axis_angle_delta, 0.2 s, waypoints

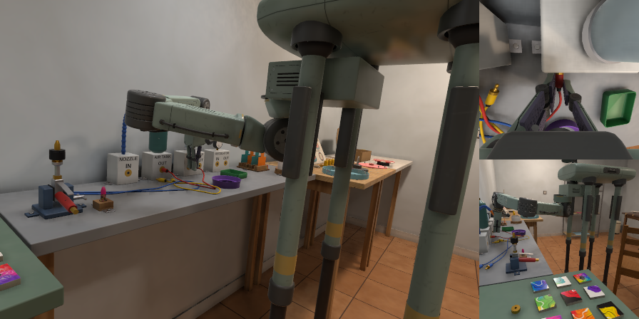R 702 -135 55, 17 -16 -97, 4 -99 16, 13. Base. Camera -145 640 259, 61 -78 -14, -77 -63 9

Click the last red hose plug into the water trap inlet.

position: 1.5 0.1 0.0; rotation: 0.02 -0.29 -0.96 1.2; gripper: 0.0
base: 0.0 0.0 0.0
